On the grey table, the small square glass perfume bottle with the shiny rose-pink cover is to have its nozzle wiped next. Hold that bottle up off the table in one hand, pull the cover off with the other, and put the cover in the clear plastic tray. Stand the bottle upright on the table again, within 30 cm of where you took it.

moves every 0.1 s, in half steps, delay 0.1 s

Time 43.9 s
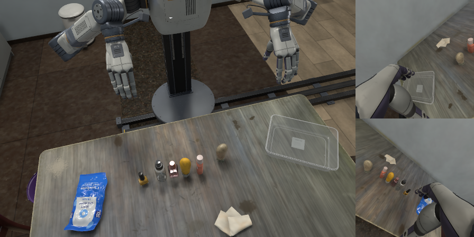C553 R453647399500600500521500402096t515488623i521606624m504606625r487607622l472604602e385645452 L573649409500600500479500598096t515512623i521394624m504394625r487393622l472396602e617643486

hold
B500496494
B500485479
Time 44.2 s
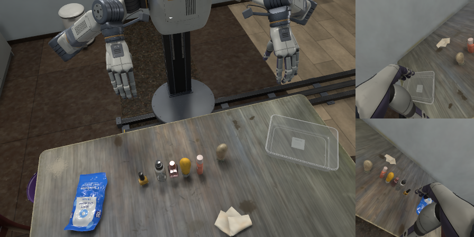C553 R452647399500600500520500402096t515488623i521606624m504606625r487607622l472604602e384645452 L572649409500600500480500598096t515512623i521394624m504394625r487393622l472396602e616643485

B500470461
B501458446
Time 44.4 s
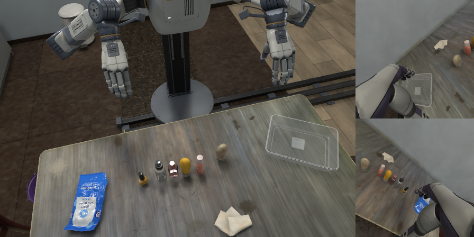C553 R442646401499600500516500401096t515488623i521606624m504606625r487607622l472604602e375645456 L562649404499600500484500599096t515512623i521394624m504394625r487393622l472396602e608643478

B503454440
B505457443
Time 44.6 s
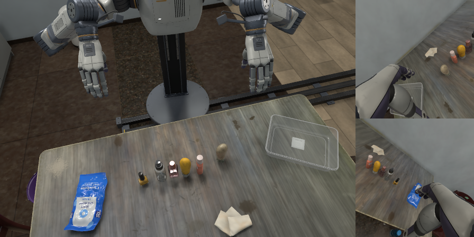C553 R418647403500600500507500400096t515488623i521606624m504606625r487607622l472604602e359645464 L538649396500600500493500600096t515512623i521394624m504394625r487393622l472396602e593643466

B505468457
B503483477
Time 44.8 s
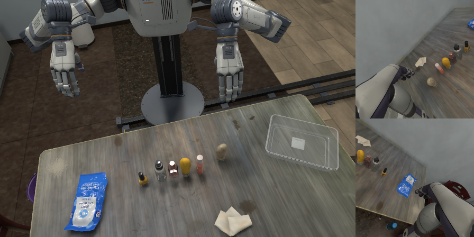C553 R401647405501600500500500400096t515488623i521606624m504606625r487607622l472604602e346645471 L520649390501600500500500600096t515512623i521394624m504394625r487393622l472396602e580643456

hold
hold
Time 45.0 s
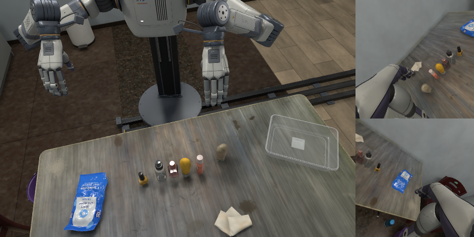C553 R398647406501600500499500400096t515488623i521606624m504606625r487607622l472604602e344645472 L517649389501600500501500600096t515512623i521394624m504394625r487393622l472396602e577643454

hold
hold
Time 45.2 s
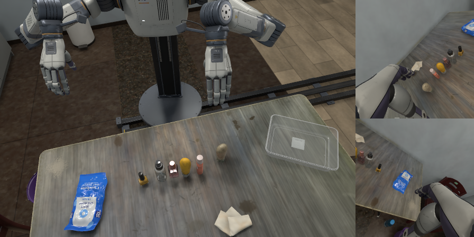C553 R400646406500600500499500400096t515488623i521606624m504606625r487607622l472604602e345645472 L520649390500600500501500600096t515512623i521394624m504394625r487393622l472396602e578643455

hold
hold
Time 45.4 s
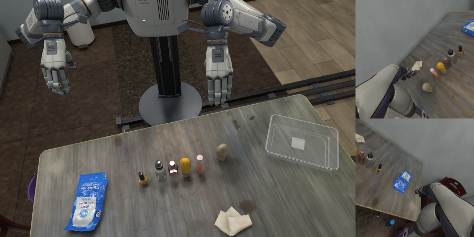C553 R399647406500600500499500400096t515488623i521606624m504606625r487607622l472604602e345645472 L519649390500600500501500600096t515512623i521394624m504394625r487393622l472396602e578643455

hold
hold
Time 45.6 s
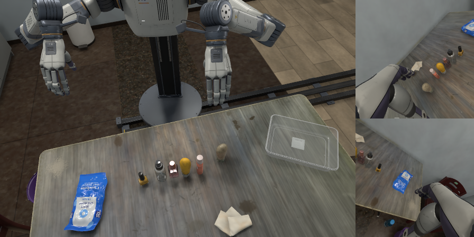C553 R399647406500600500499500400096t515488623i521606624m504606625r487607622l472604602e345645472 L519649390500600500501500600096t515512623i521394624m504394625r487393622l472396602e578643455

Lm500503500
Li498500500m500520498r500513502l500503502
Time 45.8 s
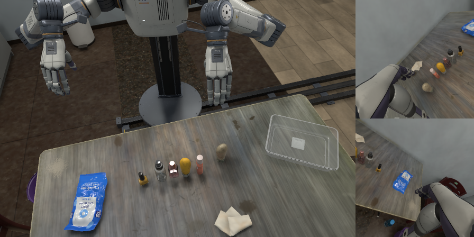C553 R399647406500600500499500400096t515488623i521606624m504606625r487607622l472604602e345645472 L519649390500600500501500600096t515512623i521394624m504394625r487393622l472396602e578643455

Li496500500m500547483r500546492l502524507
Li495500500m502556459r502561468l506556494
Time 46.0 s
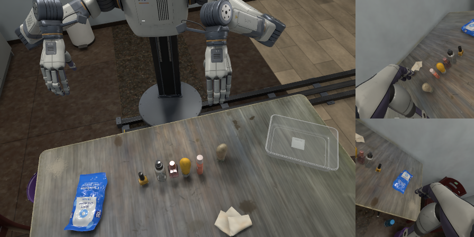C553 R399647406500600500499500400096t515488623i521606624m504606625r487607622l472604602e345645472 L519649390500600500501500600091t515512623i519394624m504417622r487411623l472402606e578643455

Lm502540454r503550450l507561465
Li498500500m502516467r502522454l505538452
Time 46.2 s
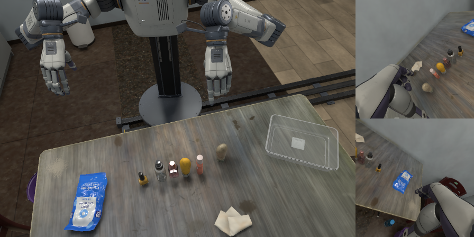C553 R399647406500600500499500400096t515488623i521606624m504606625r487607622l472604602e345645472 L519649390500600500501500600073t515512623i516395624m506453589r489455593l477451597e578643455

Lr501505475
Lm500501495r500500491l500499486
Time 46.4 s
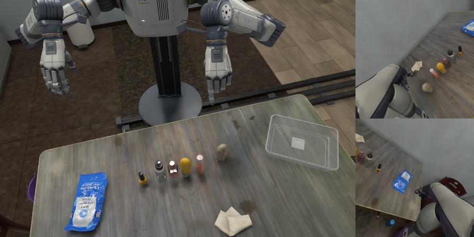C553 R399647406500600500499500400096t515488623i521606624m504606625r487607622l472604602e345645472 L519649390500600500501500600071t515512623i516395624m506456576r490460569l479461564e578643455

Lr500500497l500500496
Lm500500499l500500498
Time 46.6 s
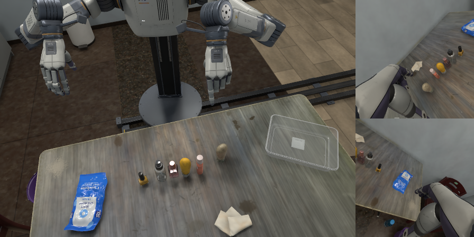C553 R399647406500600500499500400096t515488623i521606624m504606625r487607622l472604602e345645472 L519649390500600500501500600071t515512623i516395624m506457574r490460567l478461561e578643455

Ri501500500r500487501l500497502
Ri502500500m501500500r500460494l502476507
Rm502500500r502439468l506444494
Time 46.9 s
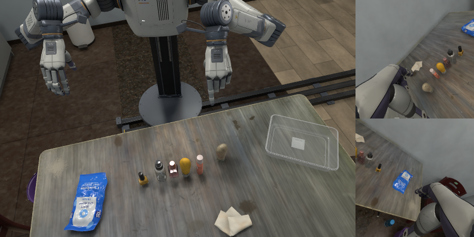C553 R399647406500600500499500400096t515488623i522605624m504606625r487599622l472602603e345645472 L519649390500600500501500600072t515512623i516395624m506456574r490460566l478461560e578643455

Ri502500500m502500500r503448451l507439465
Rr502475452l504461454
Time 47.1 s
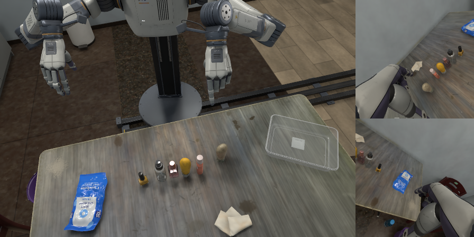C553 R399647406500600500499500400096t515488623i523605624m505606625r488553604l476562606e345645472 L519649390500600500501500600072t515512623i516395624m506456574r490460566l478461560e578643455

Rr501495473l502490464
Rl500500488
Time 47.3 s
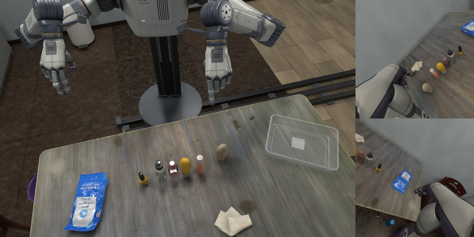C553 R399647406500600500499500400096t515488623i524605624m506606625r490540571l478538569e345645472 L519649390500600500501500600072t515512623i516395624m506456574r490460566l478461560e578643455

Rt500502501i500497501m500498500l501501494 Lt500498501i500502501
R506504496500500496500t500512501i500485501m500488500 L494504494t500488501i500511501
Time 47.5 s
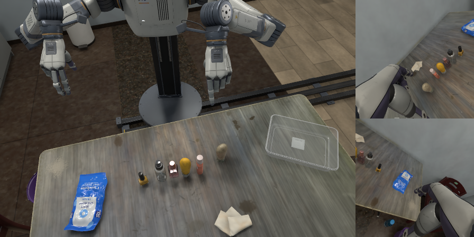C553 R399647406500600500499500400096t515488623i524605624m506606625r490540567l478538563e345645472 L519649390500600500501500600072t515512623i516395624m506456574r490460566l478461560e578643455

R512508492500500490500 L488510484500502498500
R524514484500502480500t500513501i500489500m500488500 L476518470500504498500t500487501i499513498
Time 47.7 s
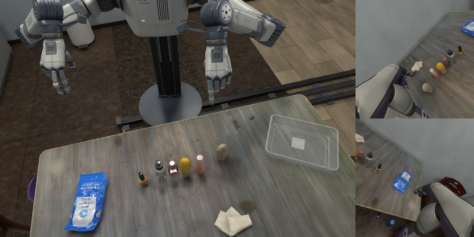C553 R400647406501600500499500400088t515495624i524596626m506599625r490540566l479539560e345645472 L518649389500600500501500600063t515507624i516402625m506456574r490460566l478461560e577644454

R532520476500502470500t500512500i500490500m500488500 L467524456500506496500i499513489
R542526469498504462500t500513500i500490500m500488500 L455532445500508494500t500496498i501515483
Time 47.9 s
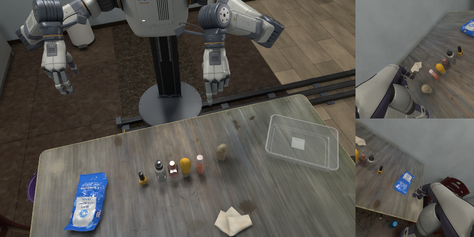C553 R403648404508600500498500400075t515501625i524590626m506593625r490540566l479539559e345647472 L516651386501600500503500600050t515498625i515410624m506456574r490460566l478461560e574644452

R548530467497504458500t500503500i500501500m500497500 L449538435498508494500t500494493i501511485
R552532467497504456500t500514499i499494499m500494499r500500498l500500499 L443540431498510494500t500490486i500503493
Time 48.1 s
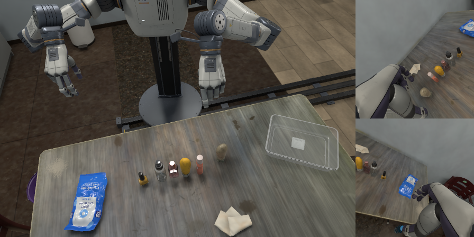C553 R407651401521598499497499400059t515510624i524583626m506585625r490540566l479539559e346651472 L512654381503600500505500600042t515496624i516421612m506456574r490460566l478461560e569645449

R552530465497502456500t499500500i500499500m500499500r500500499l500500501 L441542427498510494500t500490483i500503498
R550532465497504456500t501516498i499489499m500491499r500500498l500500499 L441542427498510492500t500490488
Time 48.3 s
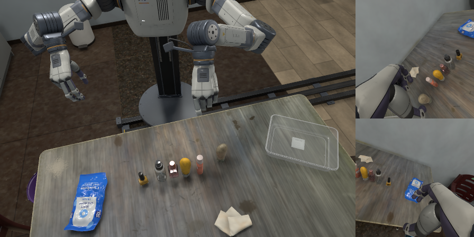C553 R412653398534594498496499400054t515514624i523583625m506584625r490540565l479539559e347655472 L506658374505600500508500600034t516488616i516423608m506456574r490460566l478461560e563645446

R552532465497504454500t500498500i500499500m500498500r500500501l500500501 L441542427498510492500t500498502i501506499m500500499r500500499l501500499
R552534465497504454500 L441542427498510492500t499503502i500501500m501500500l501500500
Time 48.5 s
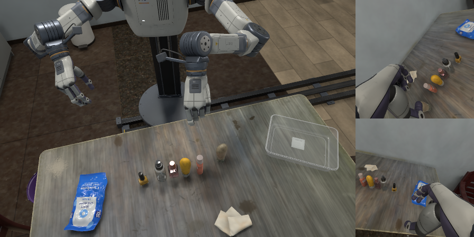C553 R418656394547588496495499400045t515519624i523578625m506580625r490540565l479539559e348660473 L501662368507600499512500599027t516483608i516425608m506456574r490460566l478461560e556646442

R552534465497504454500 L441542429498510494500t500499498i500502499m501500500
R552534465497504456500 L445550433498508494500t501490494i501507498m500500498r500499498l500500498
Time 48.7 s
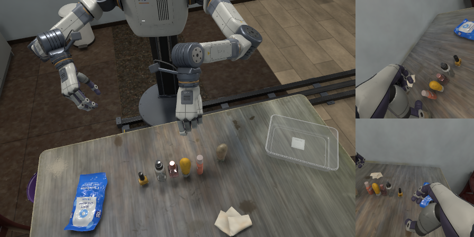C553 R423659391559580495494499400050t515515624i523579625m506580625r490540566l478539560e350665473 L495666361510600499515500599028t515485611i516427607m507456574r490460566l479461559e548645440

R554534465497504456500 L451560437498508494500t502482493i503514495m500500497r500500497
R554534465497504456500e538566504 L461570448498506496500t501500499i500497501m499500501r500500501l500500501
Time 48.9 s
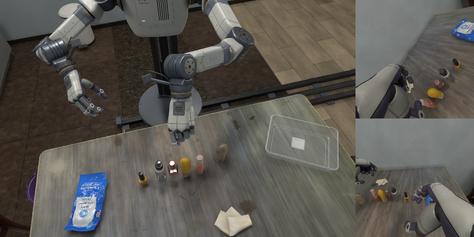C553 R428662388570571494492499400051t515514624i523580625m506580625r490540566l478539560e352670473 L490671355512599499517499598020t516479607i517431606m507456573r490460565l479461559e541646438

R552534467497504456500e542566503 L472574462498506498500t500505500l500500502
R548532471498502462500e542560505 L484568478i498490503r500500502
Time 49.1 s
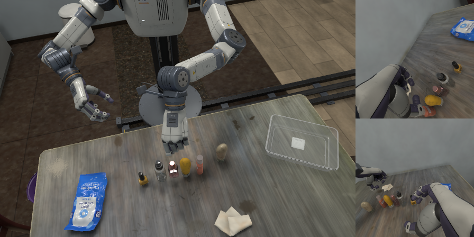C553 R433665384579560492491499400051t515514624i523580625m506581625r490540566l478539560e356676474 L486677350513599498520499598015t517475606i518432606m506456573r490460565l479461559e536648438

R540524476498502468500 L492556488
R528518484500502476500 L496538496
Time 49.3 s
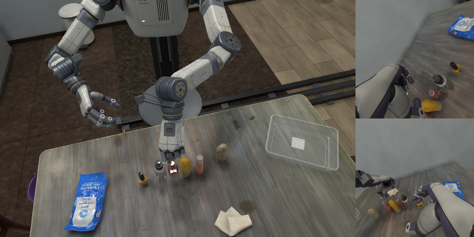C553 R438667381586550491490499400051t515514624i523580625m506581625r490540566l478539560e360681474 L485684348513599498521499598024t516480606i517426607m506456574r490460566l478461560e534650438

R518512490500502484500 L498526498
R508506494 L500514500
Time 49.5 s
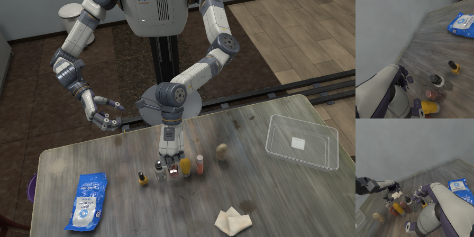C553 R441668380590543491490500401051t515514624i523580625m506581625r490540566l478539560e362683474 L485687348513599497521500598024t516480606i517426607m506456574r490460566l478461560e534651438

hold
hold
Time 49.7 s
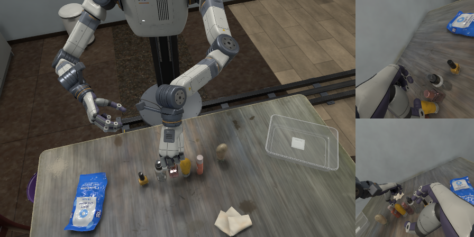C553 R441669379590542490489500401051t515514624i523580625m506581625r490540566l478539560e362684474 L485688348513599497521500598024t516480606i517426607m506456574r490460566l478461560e534652438

hold
L500512502
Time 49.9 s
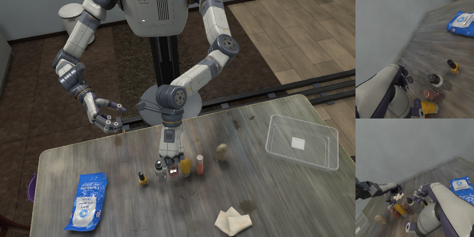C553 R441669379590542490489500401051t515514624i523580625m506581625r490540566l478539560e362684474 L485688348513599497521500598024t516480606i517426607m506456574r490460566l478461560e534652438

L500526504t500496500i500504500
L500544506t500498500i500502500m500500499l501500499e506518504
